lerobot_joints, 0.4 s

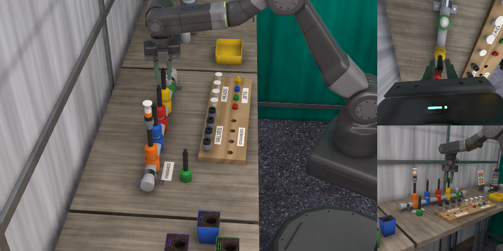R joints -27 45 53 0 82 78, 642 230 147, 0 0 -100, -78 -63 0, 27. Torso joints 404. Base. Camera -189 1369 1063, 43 -66 -62, -84 -53 -1
{"j1.pos": -27.5, "j2.pos": 45.5, "j3.pos": 52.6, "j4.pos": 0.0, "j5.pos": 81.9, "j6.pos": 78.3, "grip.pos": 24, "t1.pos": 403.8, "forward.pos": 0.0, "left.pos": 0.0, "turn_left.pos": 0.0}

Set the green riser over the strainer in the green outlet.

{"j1.pos": -27.5, "j2.pos": 45.2, "j3.pos": 51.9, "j4.pos": 0.0, "j5.pos": 82.9, "j6.pos": 78.5, "grip.pos": 27, "t1.pos": 403.8, "forward.pos": 0.0, "left.pos": 0.0, "turn_left.pos": 0.0}
